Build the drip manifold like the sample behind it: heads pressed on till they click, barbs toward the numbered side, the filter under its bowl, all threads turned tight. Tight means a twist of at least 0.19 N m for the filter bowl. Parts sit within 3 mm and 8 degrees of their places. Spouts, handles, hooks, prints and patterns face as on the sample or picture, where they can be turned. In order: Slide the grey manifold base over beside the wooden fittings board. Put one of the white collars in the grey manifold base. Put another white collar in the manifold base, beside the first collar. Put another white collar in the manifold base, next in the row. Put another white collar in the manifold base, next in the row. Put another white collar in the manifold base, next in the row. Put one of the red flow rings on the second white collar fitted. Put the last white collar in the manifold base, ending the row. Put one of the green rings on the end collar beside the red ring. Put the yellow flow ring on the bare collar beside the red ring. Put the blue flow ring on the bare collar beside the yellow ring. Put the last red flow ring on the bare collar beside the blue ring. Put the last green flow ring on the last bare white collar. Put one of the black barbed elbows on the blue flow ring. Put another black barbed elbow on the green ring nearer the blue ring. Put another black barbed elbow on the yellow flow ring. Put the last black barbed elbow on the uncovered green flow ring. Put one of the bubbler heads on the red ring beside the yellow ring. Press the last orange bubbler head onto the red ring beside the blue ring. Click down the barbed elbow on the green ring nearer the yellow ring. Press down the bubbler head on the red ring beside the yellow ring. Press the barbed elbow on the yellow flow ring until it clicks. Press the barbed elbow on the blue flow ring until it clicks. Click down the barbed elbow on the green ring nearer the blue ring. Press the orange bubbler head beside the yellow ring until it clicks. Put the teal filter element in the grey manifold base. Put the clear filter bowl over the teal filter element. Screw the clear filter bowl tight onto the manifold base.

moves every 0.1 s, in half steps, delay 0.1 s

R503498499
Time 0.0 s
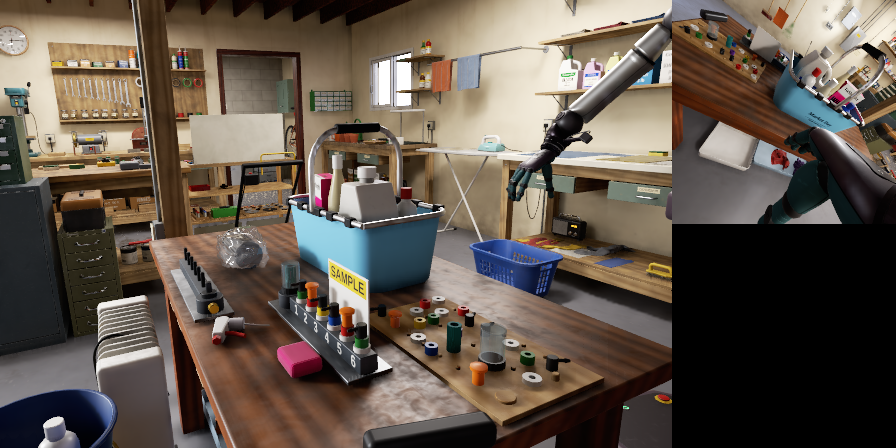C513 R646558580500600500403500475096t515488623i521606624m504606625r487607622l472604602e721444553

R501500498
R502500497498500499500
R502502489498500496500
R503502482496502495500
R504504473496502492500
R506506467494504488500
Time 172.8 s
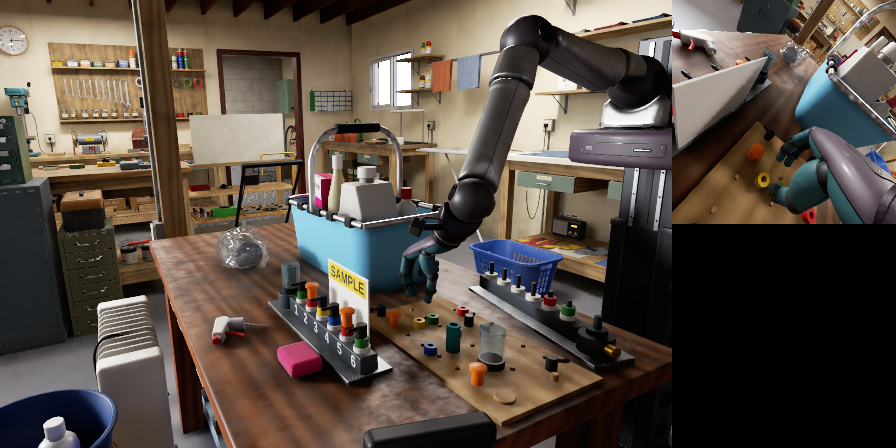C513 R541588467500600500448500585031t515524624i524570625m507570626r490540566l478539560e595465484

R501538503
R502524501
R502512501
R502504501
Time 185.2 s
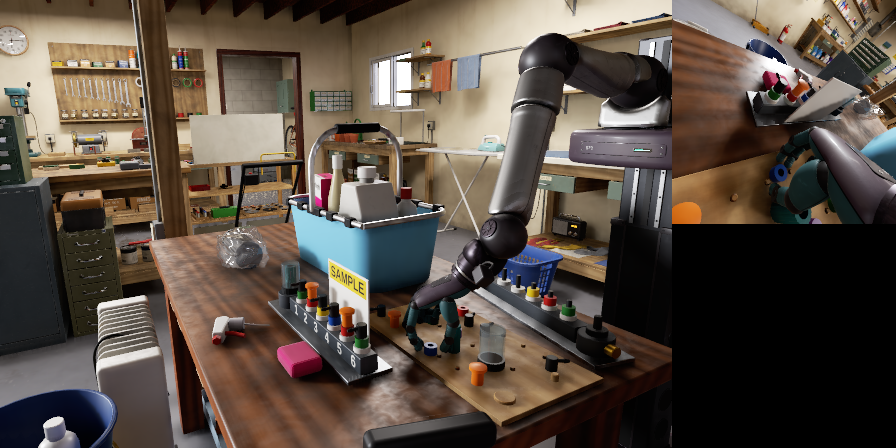C513 R542601440500600500405500533027t516526624i524568626m506567626r490541565l478539560e600475472

Rt499505500i500494500m500494500
Rt500504500i500494500m500494500
Rt500499500i500494500m500499499
R503494502t500504499i500498499m500497498
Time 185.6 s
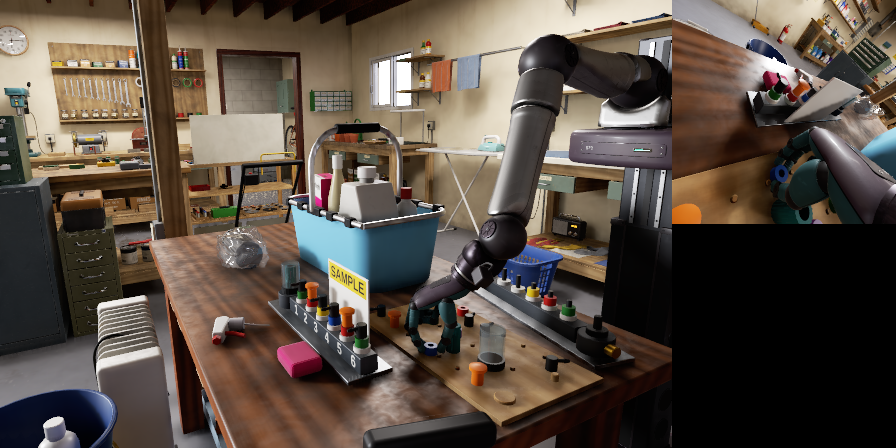C513 R542601440500600500405500533018t515528625i524561626m506562626r490541565l478539560e600476472

R503486502t501510498i499498499m500496498r500500499l501501499
R504468505t501512497r500500497l501500497
R507446507i499497499l501500497
R516424519500502500500t500509497i499495498m500495498r500500497
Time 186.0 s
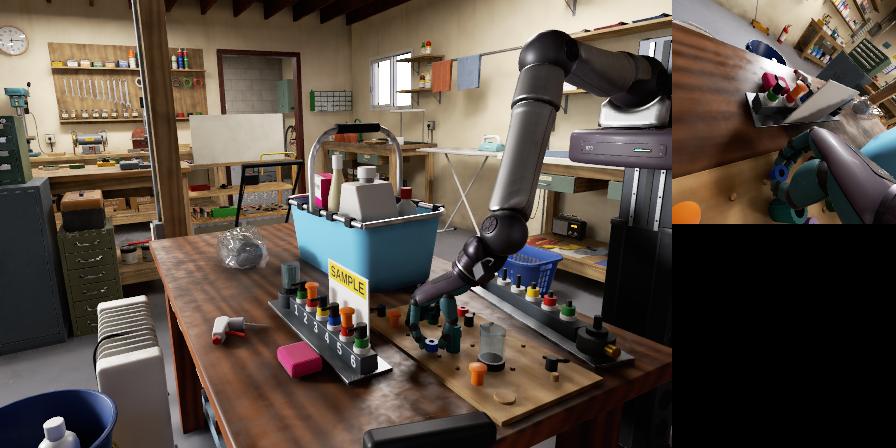C513 R542598440500600500405500533017t515530625i524562626m506562626r490541564l479539558e600474472

R534410531500506500500t500508498r500500497l501500497
R555406550500510500500e524390514
R574410566500512500500t500510498m500494498r500500497l500500498e533386516
R588424577500514500500t500512497i499495499l500500498e537394516
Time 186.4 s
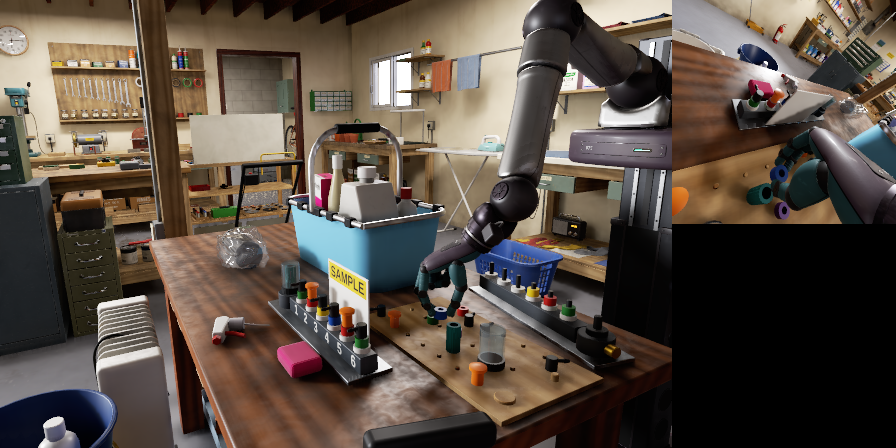C513 R548584446500600500407500536017t515530624i524561625m506562625r490540560l479539554e602459475

R596440586501516498500r500501497e537408516
R602460592501518498500l500501498
R605474594501518498500i499494498
R607486595500520500500r499501499l500501499
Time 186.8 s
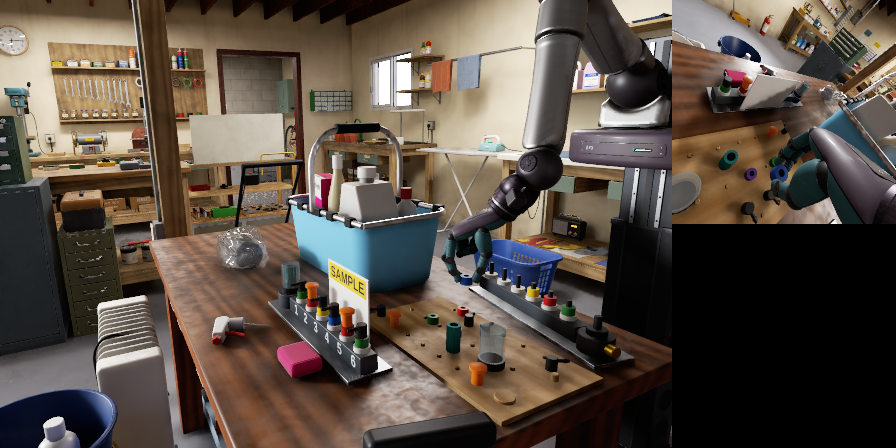C513 R564574460500600500411500545017t515530625i524561626m506562626r490541557l479540552e609442477

R608494594500520500500
R607498595500520500500
R605500594501518498500r500501499l500501499
R600498588501516498500
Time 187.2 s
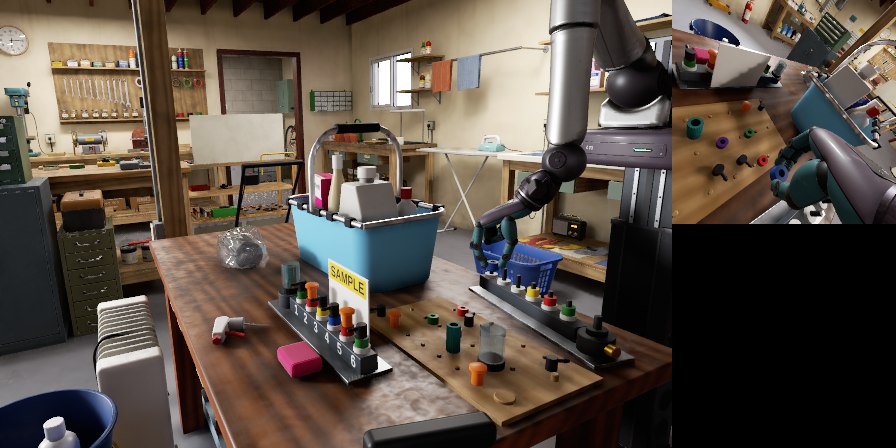C513 R582573476499600500416500555017t515530625i524561625m506562626r490542557l478540552e613435477

R592500581501516498500
R577498568500514500500
R562500555500510500500
R543500540500506500500
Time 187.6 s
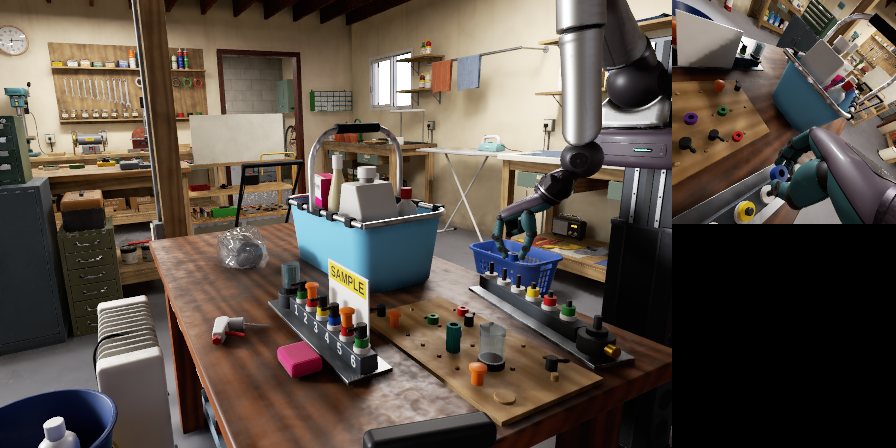C513 R597573489500600500421500562017t515530625i524561625m506562626r490543556l478541551e614434477

R528502527501504498500
R514506515
R507512507
R504520505
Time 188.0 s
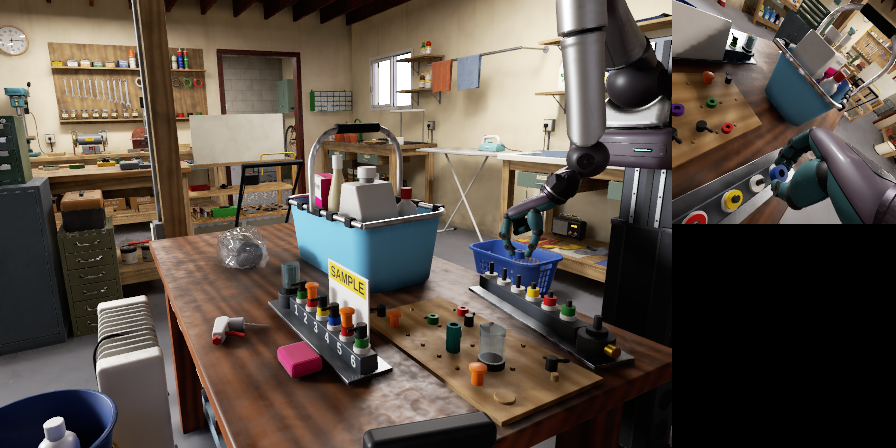C513 R602573493500600501423500564017t515530625i524561625m506562626r490543556l478541551e614435477

R502522501
R502518501
R502512501
R501504503
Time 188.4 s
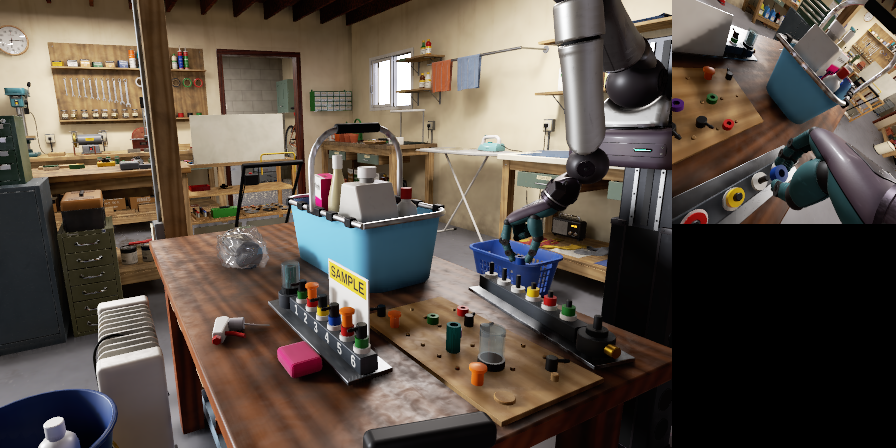C513 R602577493500600501423500564017t515530625i524561625m506562626r490543556l478541551e612438476

hold
hold
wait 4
R500508500
R500518500
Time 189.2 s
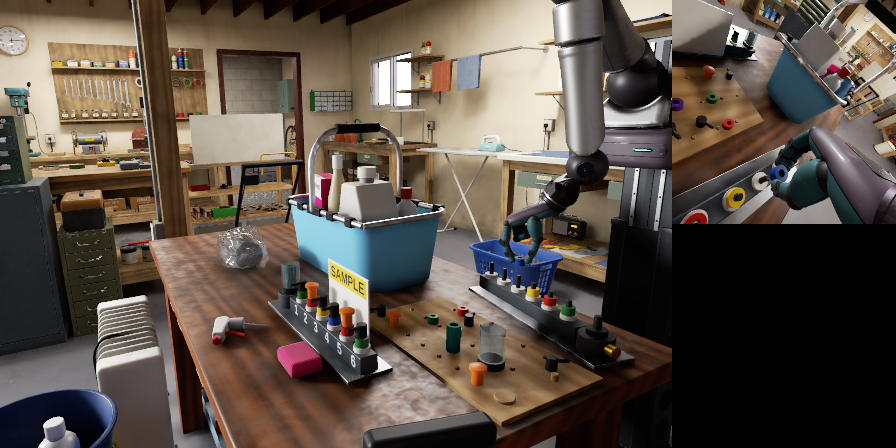C513 R602577493500600501423500564017t515530625i524561625m506562626r490543556l478541551e611439476

R500528500
R499530502
R501526503
R501522503
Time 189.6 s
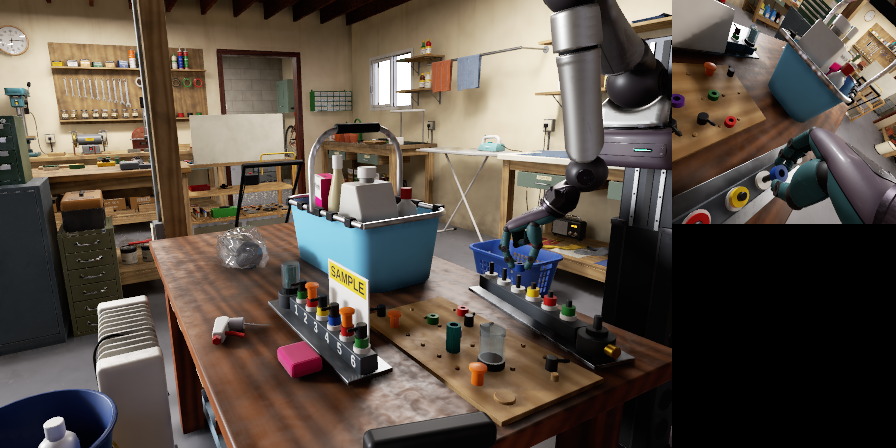C513 R602581493500600501423500564017t515530625i524561625m506562626r490543556l478541551e610443474

R502520501
R502522501
R502528501
R501532503
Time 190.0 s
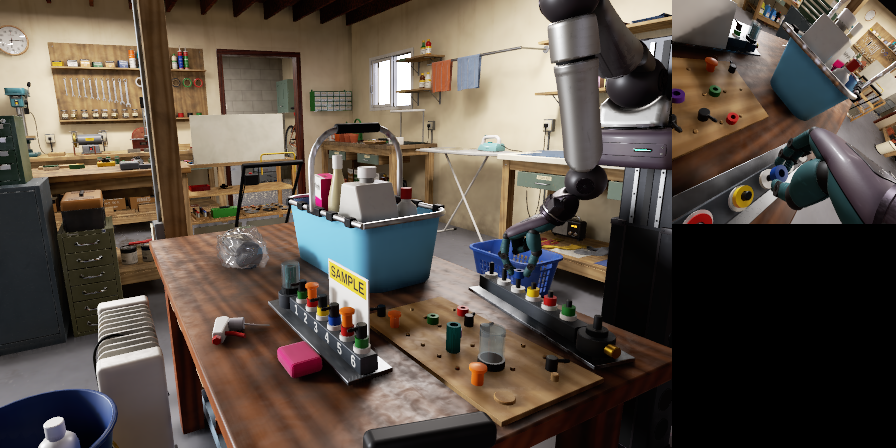C513 R602585493500600501423500564017t515530625i524561625m506562626r490543556l478541551e608448473

R501530503
R501524503
hold
hold
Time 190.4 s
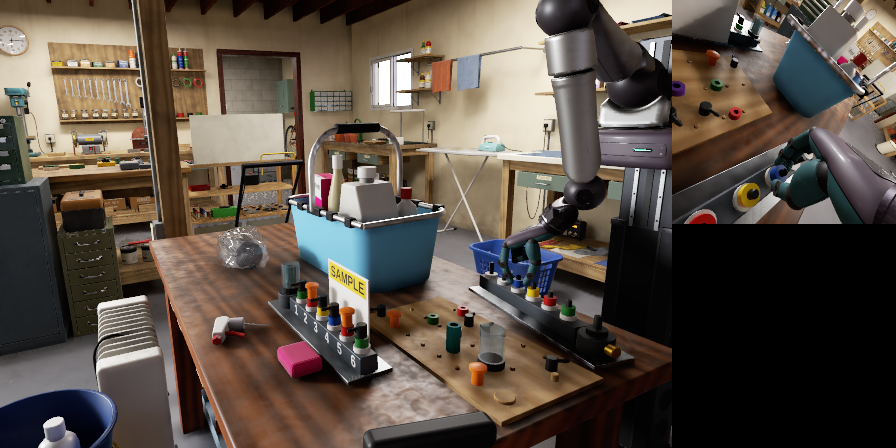C513 R602590493500600501423500564017t515530625i524561625m506562626r490543556l478541551e606453471

hold
Rt500509498i500496499m500496499
R501498503t500503499i500499499m500498499
Rt500499500i500501500m500501500
Rt500497500i499503500m500503500
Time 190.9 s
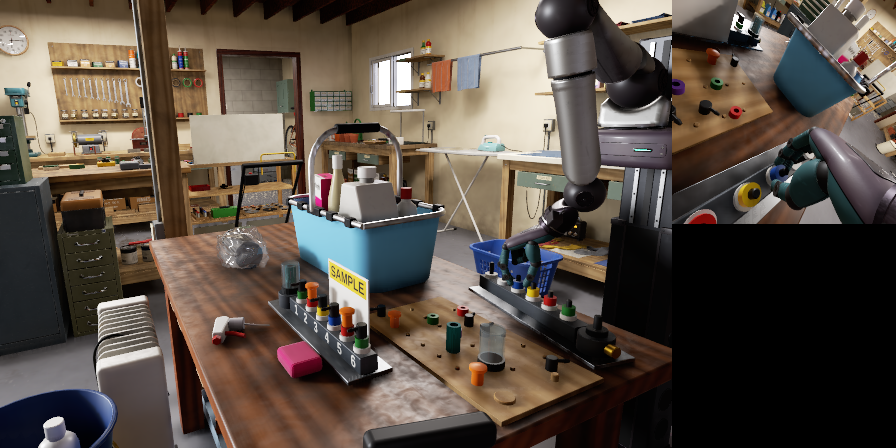C513 R602591493500600501423500564017t515529625i524561625m506562626r490543556l478541551e606454471

R502492501t500495500i500505500m500505500
R500484500t500493500i500508500m500508500r500500503l500500503
R494470498499496502500t500497500i500506500m500505500r500499504l500499503
R487460498499492502500i500503500r500498507l501498506
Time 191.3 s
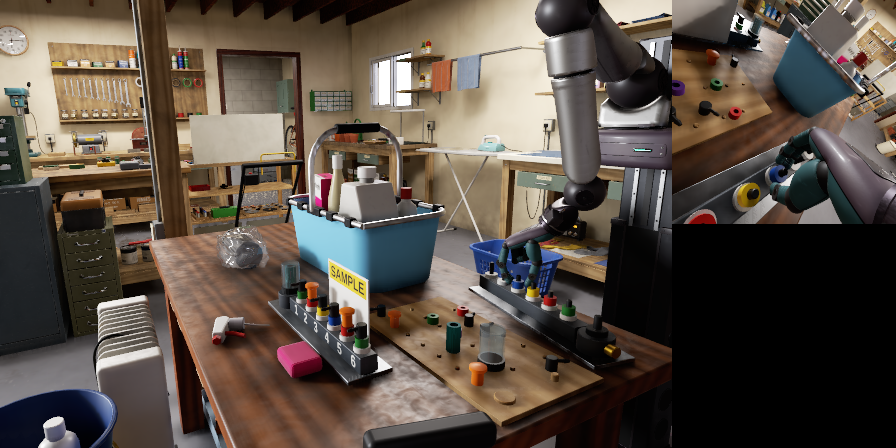C513 R602590493500600501423500564028t515524625i524567625m506568626r490543557l478541551e606453471

R473458493500482500500r500499504l500499503
R459464489500472500500r500501503l500500502
R445476484498462499500r500500502l500500502
R436488480498456499500r500500502
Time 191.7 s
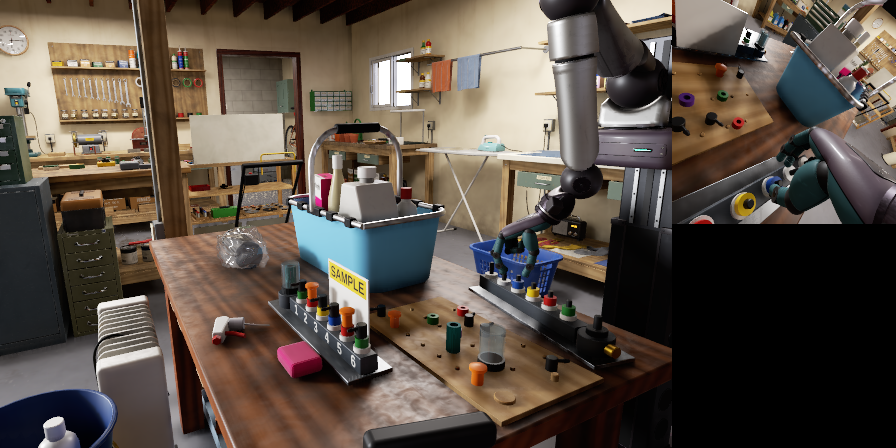C513 R598583491500600501418500557032t515523625i524570625m506570626r490541563l478540556e609445474

R430496478500454500500
R427498479500452500500r500500501l501500501
R427498479499452502500r500499501l501500501
R429498480499452502500
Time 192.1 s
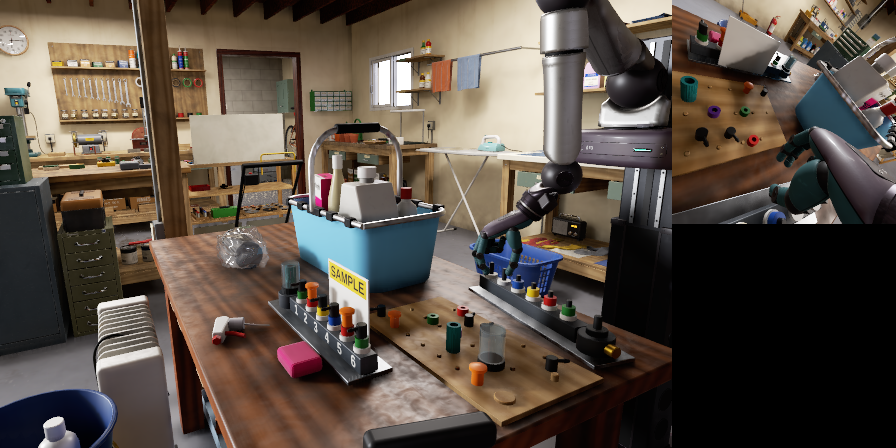C513 R586582487501600500406500533032t515523625i524570625m506570626r490541565l478540558e607443478

R433498481499454502500r500499501
R438498481500458500500
R448500484500466500500
R459504489500472500500
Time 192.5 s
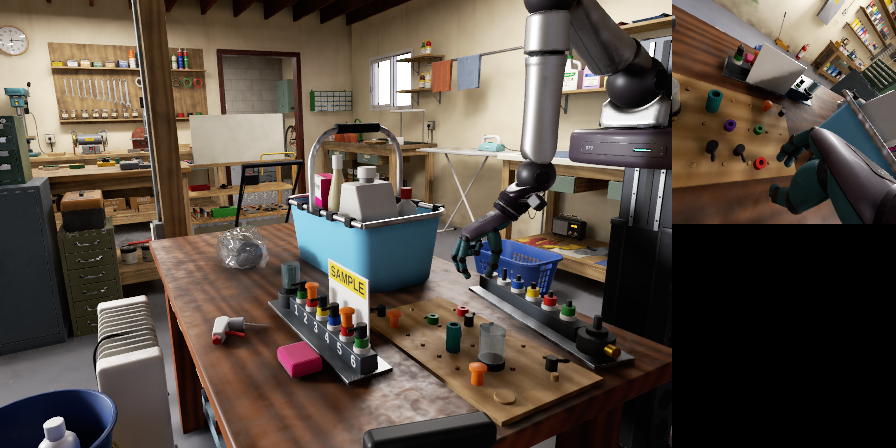C513 R574582484500600500400500506032t515523625i524570625m506570626r490540566l479540559e604443484

R471516492499480502500
R483530496497486501500
R491544499
R497552501
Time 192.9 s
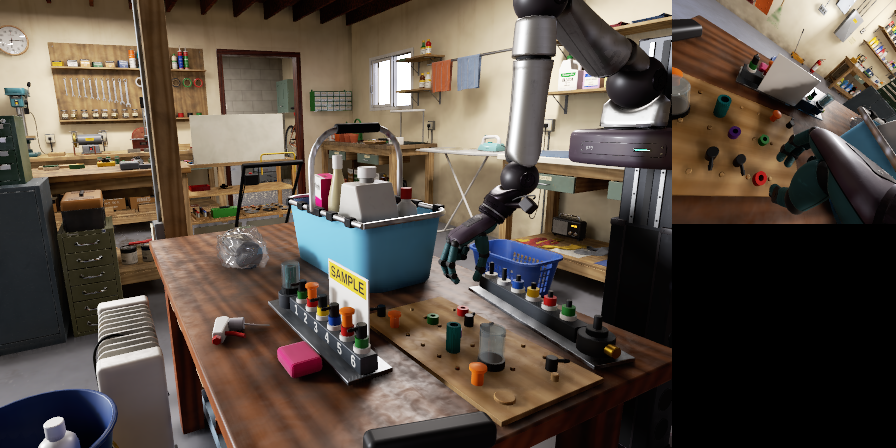C513 R568584482500600500400500492032t515523625i524570625m506570626r490540566l479540559e601445488

R502550501500500500500
R502540501
R502526501
R502514501
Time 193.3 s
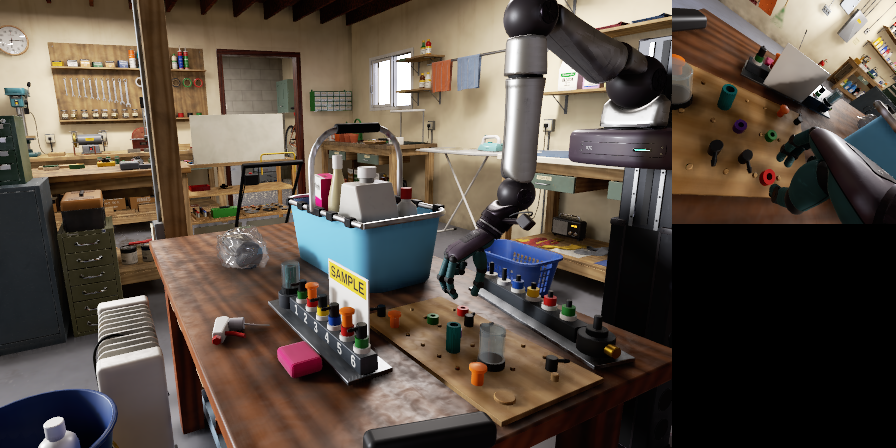C513 R568593481500600500400500491032t515523625i524570625m506570626r490540566l479540559e597453488

R502506501
R502502501
hold
hold
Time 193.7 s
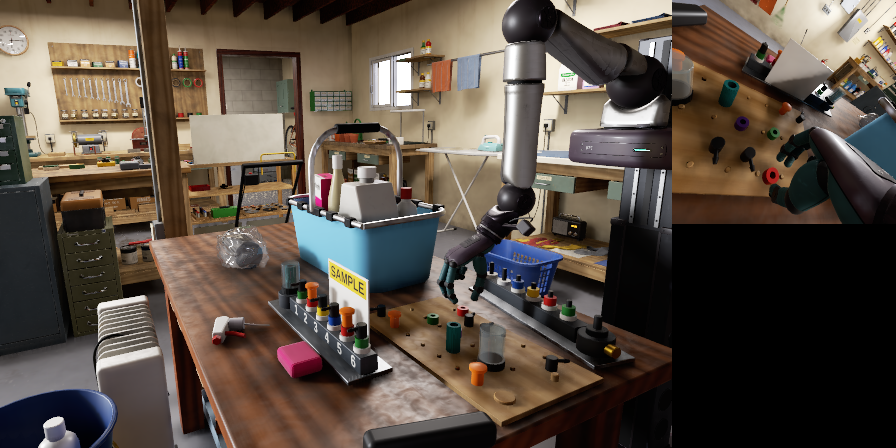C513 R568595481500600500400500491032t515523625i524570625m506570626r490540566l479540559e596455487

R502506501
R503512499
R503522499
R501526498
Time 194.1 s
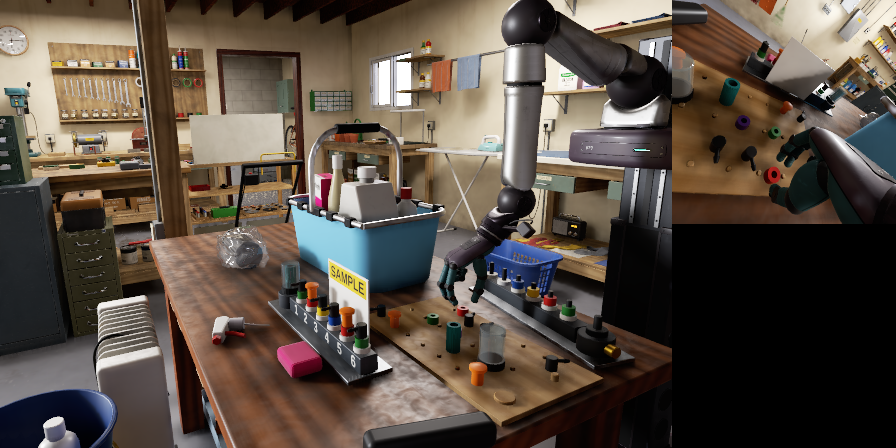C513 R568596481500600500400500491032t515523625i524570625m506570626r490540566l479540559e596456487

R502526501
R502520501
hold
hold
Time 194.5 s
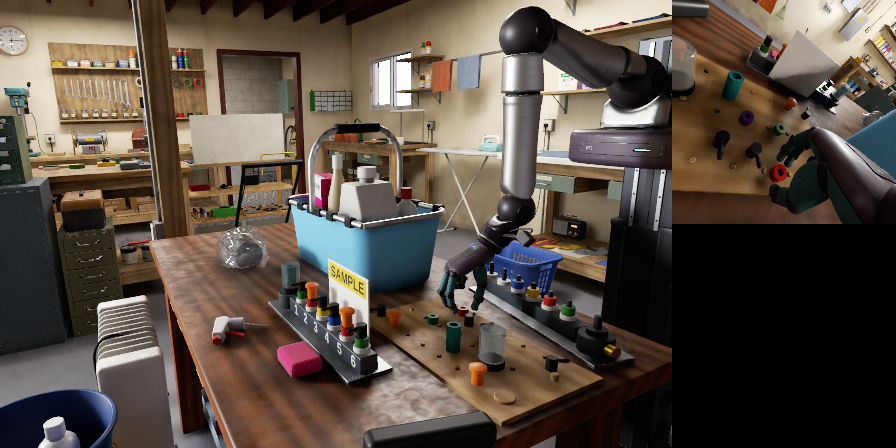C513 R568601481500600500400500491032t515523625i524570625m506570626r490540566l479540559e595461486

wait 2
R499500502t500506500i500495500m500494500
R499502502
Rt500506500i500495500m500494500
Rt500505500i500495500m500494500
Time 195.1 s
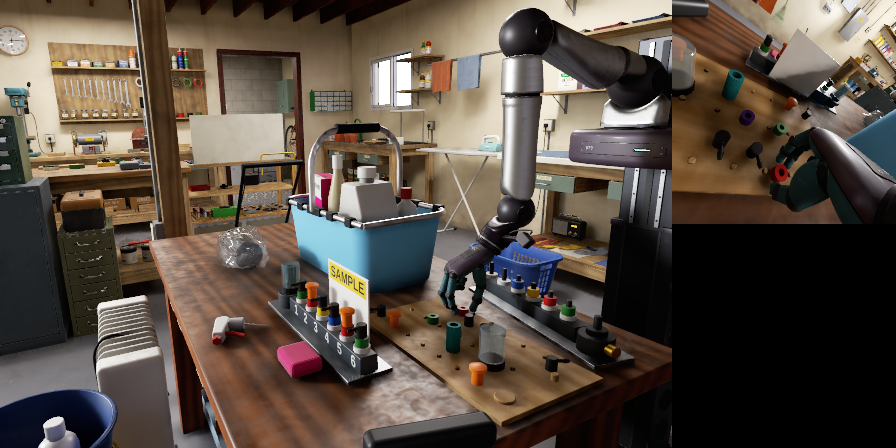C513 R568601481500600500400500491026t515526625i524567625m506567626r490540566l479540559e595462486

Rt500505500i500495500m500494500
Rt500500499i500495500m500499499
R502496501t500505498i500499499m500497498
R502490501t501510497i499498498m500495497r500501498l500500499
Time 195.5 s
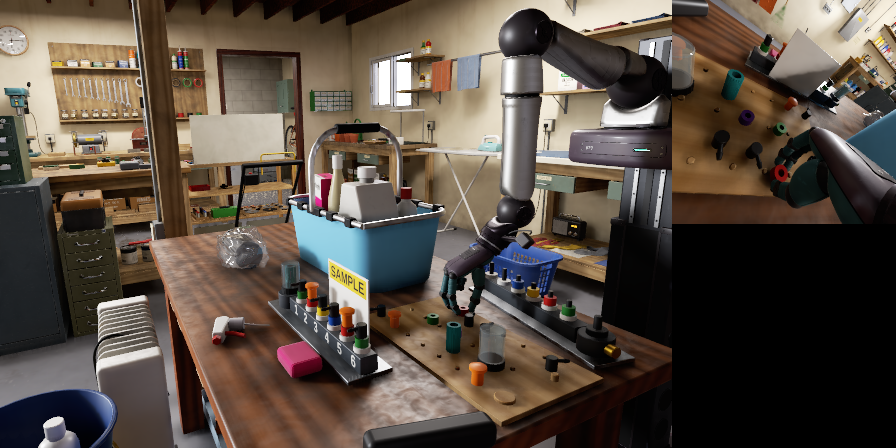C513 R568601481500600500400500491018t515529625i524562626m506562627r490540566l479540559e595462486

R503472502t501513497i499497499m500494498r500500497l500500497
R507452505t501510498m500495498r500500497
R517430514500504500500t500509498r500500497l501500498
R532414524500508500500m499494498r500500497l501501498
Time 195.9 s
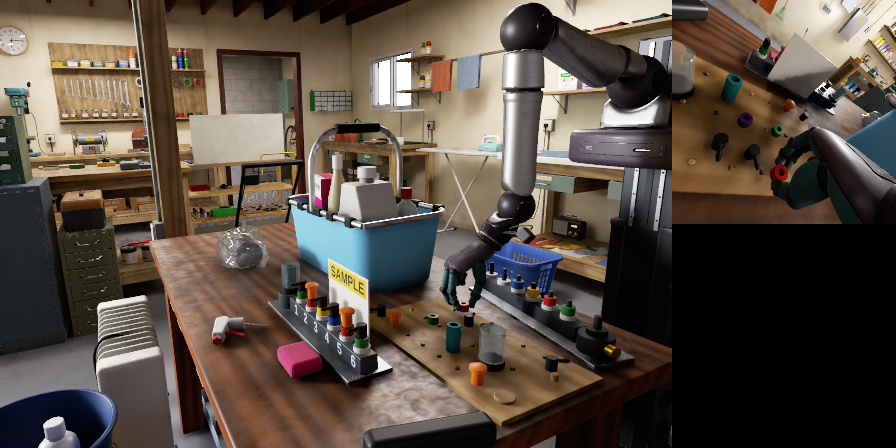C513 R568597481500600500400500491017t515531624i524563626m507562626r490540563l479540557e596458487

R552408541500512500500r500500497l501501498
R569412555500516500500
R583424567500518500500t500511497i499495498m500494498r500501497l500500498e526428533
R589436571500520500500t500512497l500500498
